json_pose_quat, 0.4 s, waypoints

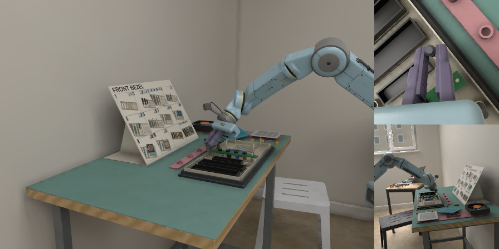R 731 -130 73, 63 42 -65, 55 -84 0, 10. Base. Camera 806 896 352, 0 -98 -21, -100 0 0
{"arm": {"position": [0.731, -0.130, 0.073], "rotation": [0.120, -0.872, -0.259, -0.398], "gripper": 0.010}, "base": [0.000, 0.000, 0.000]}

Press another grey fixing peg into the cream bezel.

{"arm": {"position": [0.732, -0.130, 0.055], "rotation": [0.120, -0.870, -0.256, -0.403], "gripper": 0.000}}
